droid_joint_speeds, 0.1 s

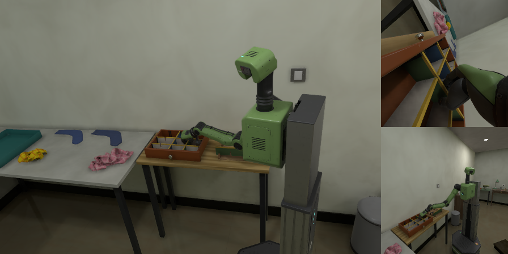R joints 30 14 67 -46 -24, 688 -340 55, 23 -47 -85, 96 24 12, 13, tips 15 33 124, 24 61 125, 6 61 125, -10 39 65. Torso joints 692. Base. Camera -280 1009 1068, 50 -72 -48, -85 -51 -12

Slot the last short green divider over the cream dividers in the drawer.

[-0.13, 0.09, 0.63, -0.33, -0.02, 0.86, 0.000, 0.000, 0.000, 0.000, 0.000, 0.000, 0.000, 0.000, 0.000, 0.000, 0.000, 0.000, 0.000, 0.000, 0.000, 0.00]
